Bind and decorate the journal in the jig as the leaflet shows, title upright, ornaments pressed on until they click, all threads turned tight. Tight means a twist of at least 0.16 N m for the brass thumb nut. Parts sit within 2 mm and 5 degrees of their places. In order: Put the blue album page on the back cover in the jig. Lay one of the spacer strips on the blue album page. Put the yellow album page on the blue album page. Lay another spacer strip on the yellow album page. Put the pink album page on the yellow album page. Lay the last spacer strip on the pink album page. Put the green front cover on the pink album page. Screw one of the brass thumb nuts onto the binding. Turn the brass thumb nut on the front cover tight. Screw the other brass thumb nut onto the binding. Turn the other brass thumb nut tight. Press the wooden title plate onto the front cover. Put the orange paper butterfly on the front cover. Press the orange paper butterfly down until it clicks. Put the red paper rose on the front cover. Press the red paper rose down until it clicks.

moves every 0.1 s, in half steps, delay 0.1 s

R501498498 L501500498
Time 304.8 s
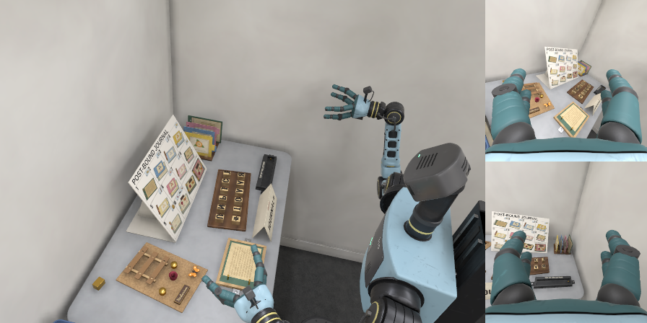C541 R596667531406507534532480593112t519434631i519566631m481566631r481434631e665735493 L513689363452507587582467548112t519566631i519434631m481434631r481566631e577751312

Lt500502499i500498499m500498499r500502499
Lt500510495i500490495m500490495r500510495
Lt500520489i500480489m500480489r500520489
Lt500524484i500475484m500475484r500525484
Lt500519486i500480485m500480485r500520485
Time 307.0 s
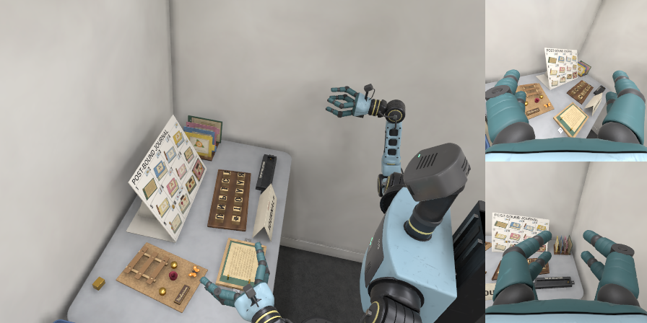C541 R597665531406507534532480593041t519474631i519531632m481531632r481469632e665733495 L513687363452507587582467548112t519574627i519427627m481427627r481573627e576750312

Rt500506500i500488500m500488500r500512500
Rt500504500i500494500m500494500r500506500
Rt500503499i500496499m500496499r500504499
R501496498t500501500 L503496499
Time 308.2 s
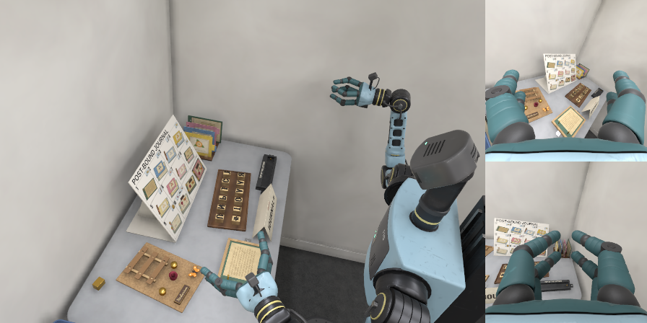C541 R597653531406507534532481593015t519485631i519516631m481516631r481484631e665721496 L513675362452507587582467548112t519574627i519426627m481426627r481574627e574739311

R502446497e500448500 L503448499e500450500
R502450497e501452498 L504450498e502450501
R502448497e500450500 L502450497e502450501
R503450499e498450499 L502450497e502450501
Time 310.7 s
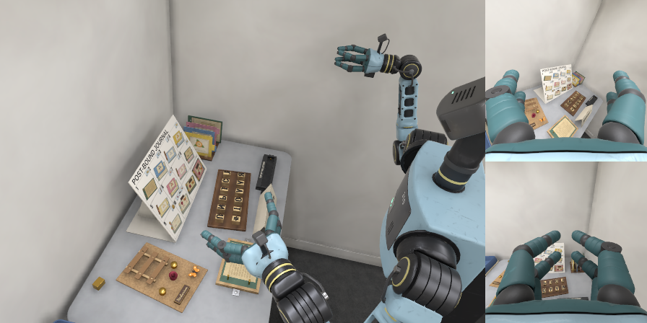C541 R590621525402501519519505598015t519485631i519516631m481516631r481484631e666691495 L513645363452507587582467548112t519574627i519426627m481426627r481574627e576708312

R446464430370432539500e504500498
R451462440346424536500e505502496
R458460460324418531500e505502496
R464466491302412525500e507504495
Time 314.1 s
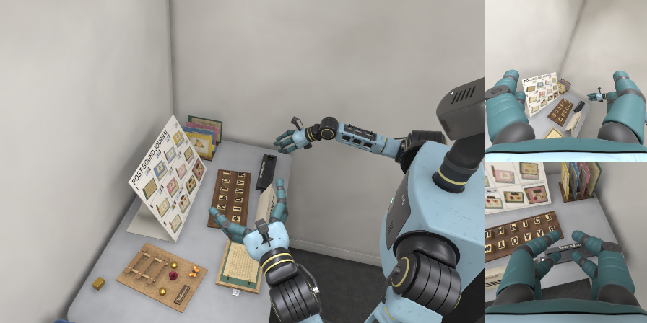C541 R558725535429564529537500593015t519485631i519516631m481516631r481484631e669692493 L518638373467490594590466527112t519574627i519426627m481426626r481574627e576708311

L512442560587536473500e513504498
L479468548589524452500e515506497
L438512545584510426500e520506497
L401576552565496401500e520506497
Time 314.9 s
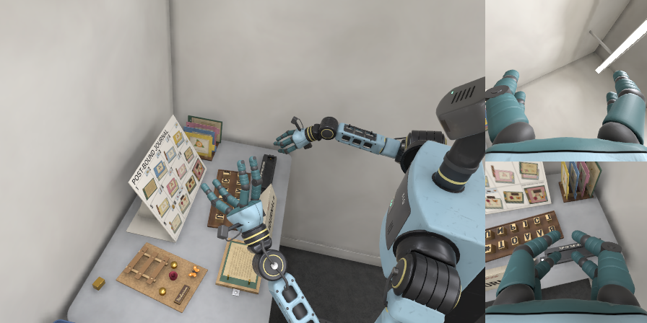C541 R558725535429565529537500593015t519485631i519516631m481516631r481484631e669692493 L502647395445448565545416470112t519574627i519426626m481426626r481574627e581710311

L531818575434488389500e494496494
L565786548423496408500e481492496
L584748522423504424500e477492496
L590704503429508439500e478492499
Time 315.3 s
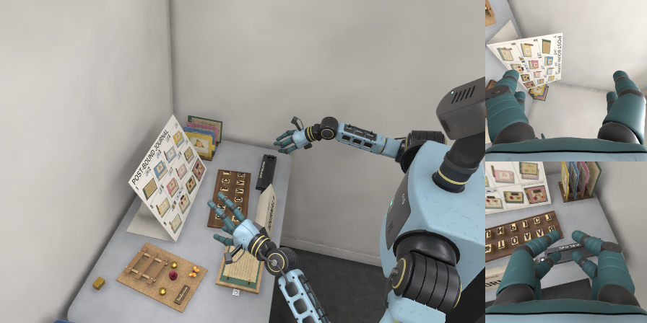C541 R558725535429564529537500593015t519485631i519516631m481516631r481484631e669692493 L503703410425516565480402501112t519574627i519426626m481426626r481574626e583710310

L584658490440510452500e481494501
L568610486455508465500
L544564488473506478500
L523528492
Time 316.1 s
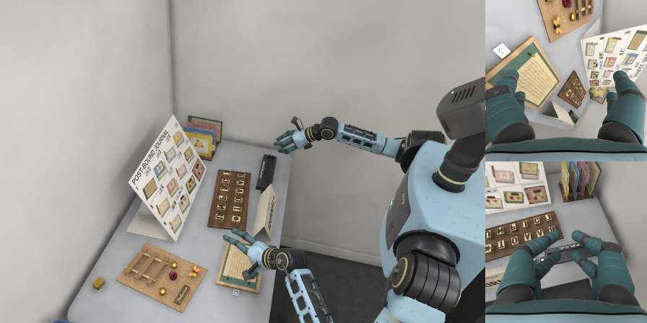C541 R558725535429564529537500593015t519485631i519516631m481516631r481484631e669692493 L520739409444565551450424541112t519574627i519426626m481426626r481574626e580709310

hold
L499498497
hold
L499498497
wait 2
L501498498 B501499501
B507495504
R501498498 B516487509
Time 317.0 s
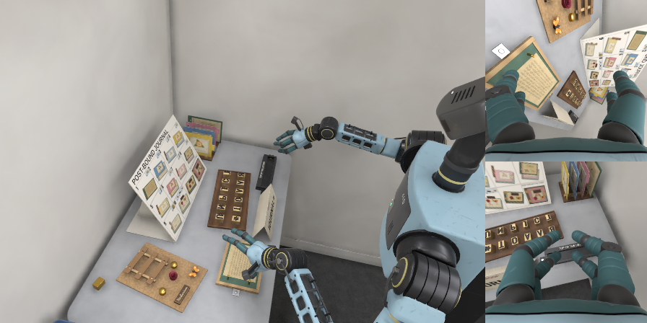C541 R558724535429564529537500593015t519485631i519516631m481516631r481484631e669692493 L520739408443565551450424541112t519574627i519426626m481426626r481574626e580709310

B527479514
B536472519
B543466523
B548462526
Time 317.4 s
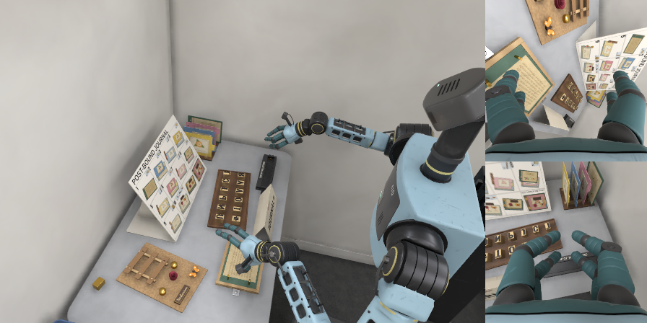C541 R546724543428564526534500594015t519485631i519516631m481516631r481484631e658692505 L513738414441565549448424539112t519574627i519426626m481426626r481574626e576709319

B550461528
B551461528
B549462527
B545465524
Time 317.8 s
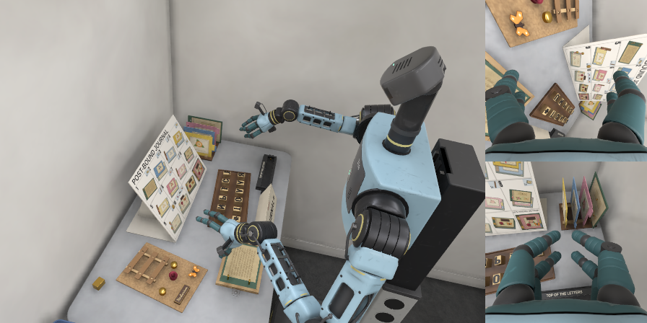C541 R519725558426565520526500597015t519485631i519516631m481516631r481484631e634692529 L496739428438565544445424535112t519574627i519426626m481426626r481574626e568709337

B538470521
B529477516
B520484511
B510492505
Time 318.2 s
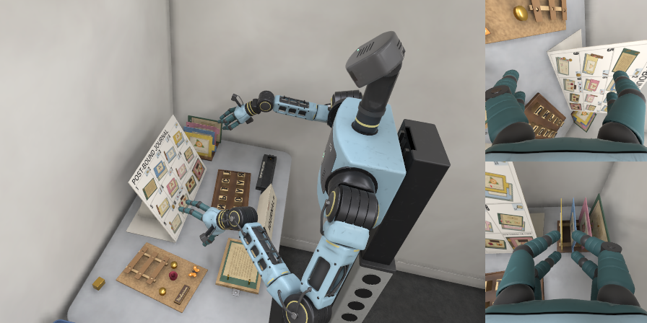C541 R497725569425565515520500598015t519485631i519516631m481516631r481484631e614692546 L482739437435565540443424531112t519574627i519426626m481426626r481574626e560709350

hold
hold
hold
hold
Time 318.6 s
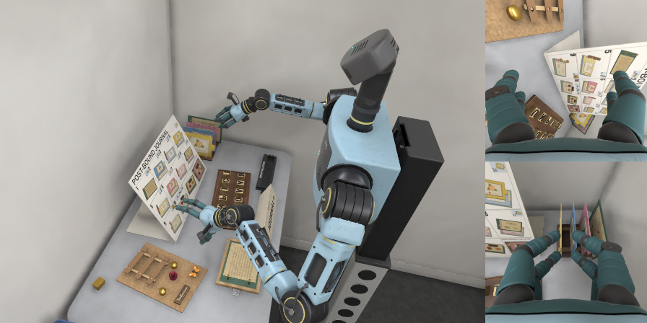C541 R494724569425564515519500598015t519485631i519516631m481516631r481484631e611692549 L481739437435565539443424531112t519574627i519426626m481426626r481574626e559709352

hold
hold
hold
hold
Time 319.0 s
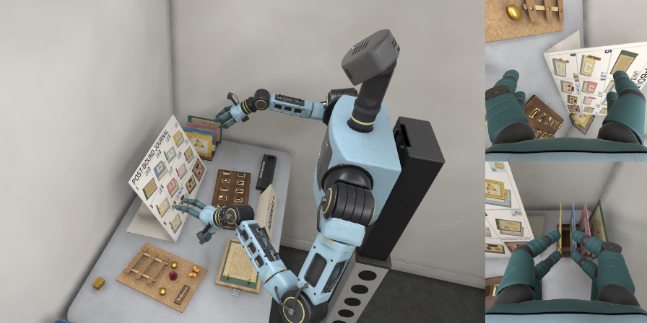C541 R494725570425565515519500598015t519485631i519516631m481516631r481484631e611692549 L480739438435565539443424531112t519574627i519426626m481426626r481574626e558709352

R505512496
R506528497
R508548498
R508556498
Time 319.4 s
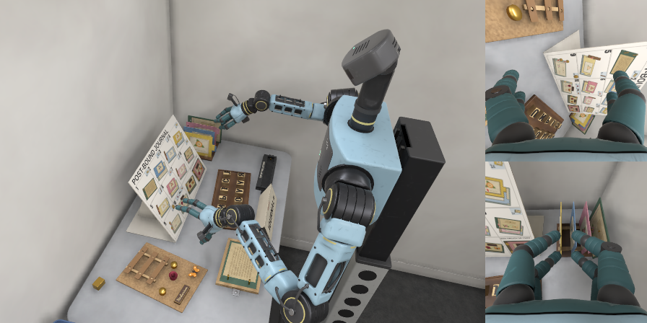C541 R494727569425564515519500598015t519485631i519516631m481516631r481484631e611692548 L481739438435565539443424531112t519574627i519426626m481426626r481574626e558709352

R507550495
R506538497
R504520498
hold
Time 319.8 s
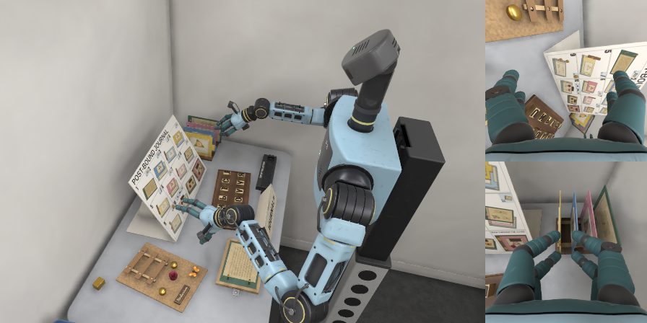C541 R495735569425564515519500598015t519485631i519516631m481516631r481484631e612695546 L481739438435565539443424531112t519574627i519426626m481426626r481574626e558709352

hold
hold
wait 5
R498502503499500502500
R494508510
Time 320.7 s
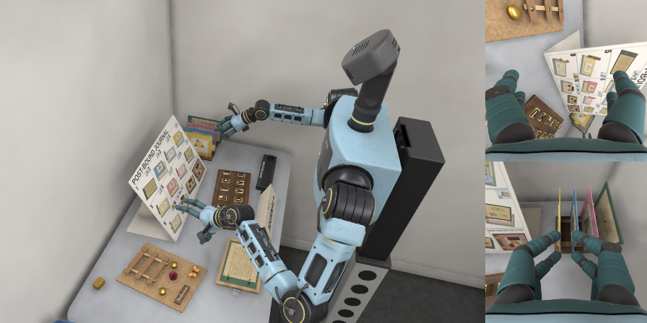C541 R495737569425564515519500598015t519485631i519516631m481516631r481484631e611695545 L481739438435565539443424531112t519574627i519426626m481426626r481574626e558709352

R486520520497498501500
R483528530497498501500
R479534529497498501500
R478534527
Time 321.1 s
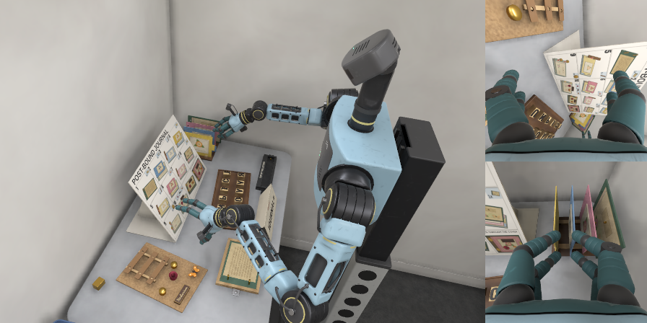C541 R493741573424564513518502598015t519485631i519516631m481516631r481484631e608695547 L481739438435565539443424531112t519574627i519426626m481426626r481574626e558709352

R476532518497500501500
R475528511
R475526507500500500500
R476524502
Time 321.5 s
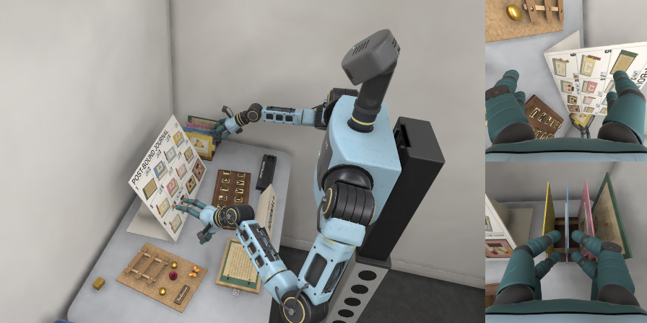C541 R488746577424564512518503598015t519485631i519516631m481516631r481484631e602696547 L481739438435565539443424531112t519574627i519426626m481426626r481574626e558709352

R481518501
R487510499
R494504499
hold
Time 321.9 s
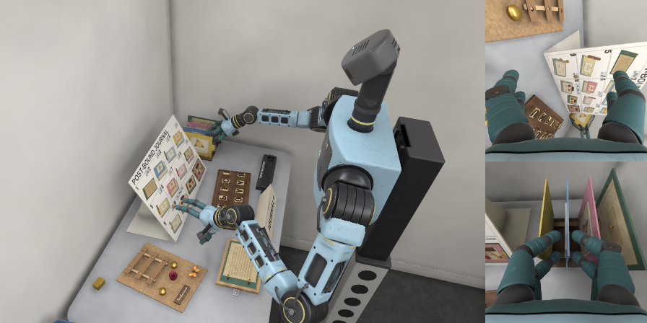C541 R485750577424564512518503598015t519485631i519516631m481515631r481484631e597697546 L481739438435565539443424531112t519574627i519426626m481426626r481574626e558709352

hold
hold
hold
R501498498t500506500i500495500m500495500r500505500
hold
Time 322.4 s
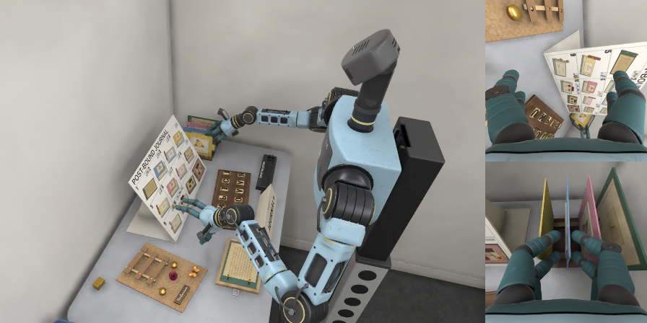C541 R484750577424564512518503598015t519485631i519516631m481515631r481484631e597698546 L481739438435565539443424531112t519574627i519426626m481426626r481574626e558709352

Rt500506500i500495500m500495500r500505500
Rt500506500i500495500m500495500r500505500
Rt500506500i500495500m500495500r500505500
Ri500495500m500495500r500505500
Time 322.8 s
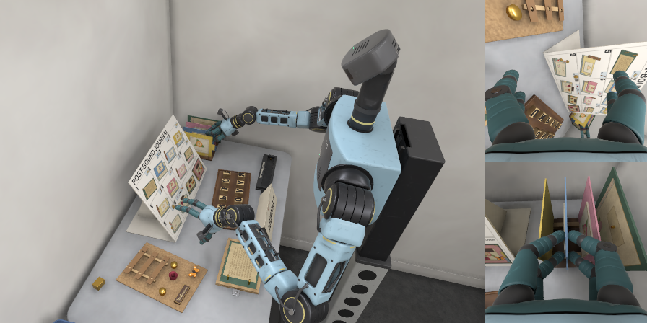C541 R484750577424564512518503598001t519492632i519510631m481510631r481490631e597698546 L481739438435565539443424531112t519574627i519426626m481426626r481574626e558709352

Rt500502499i500499500m500499500
Rt500509495i500488494m500488494r500511495
Rt500516490i500477486m500476486r500521487
Rt500521487i500469479m500469479r500528480
Ri500470480m500470480r500526482
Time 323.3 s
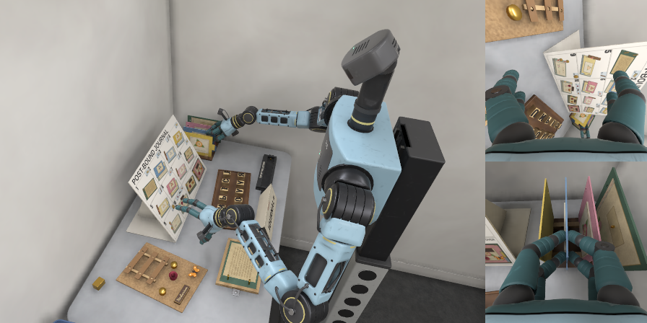C541 R484750577424564512518503598000t519495631i519508631m481508631r481495630e597698546 L481739438435565539443424531112t519574627i519426626m481426626r481574626e558709352

Ri500471481
R502494497t500519489r500525483 L504494505500502500500
R502490497 L512486516502506501500
R502480497502500501500 L523470536502512501500
R500466496504500500500 L535454559503518499500
R501448494e511486513 L547438580503522499500
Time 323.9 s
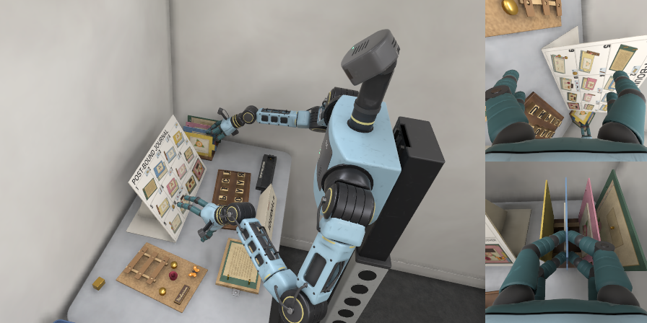C541 R484749577424564512518502598000t519495630i519507631m481507631r481495630e597697546 L482737441436565541444424532112t519574627i519426626m481426626r481574626e558709353

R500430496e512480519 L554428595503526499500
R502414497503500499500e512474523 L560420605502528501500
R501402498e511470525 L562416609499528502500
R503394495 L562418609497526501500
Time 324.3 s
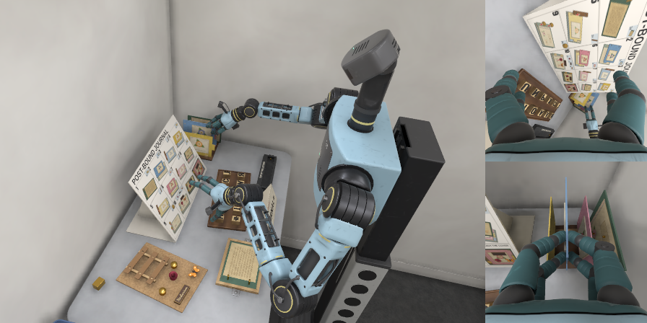C541 R484738577424564513518500598000t519495630i519507631m481507631r481495630e599694549 L491725457443564551449424539112t519574627i519426626m481426626r481574626e552711361

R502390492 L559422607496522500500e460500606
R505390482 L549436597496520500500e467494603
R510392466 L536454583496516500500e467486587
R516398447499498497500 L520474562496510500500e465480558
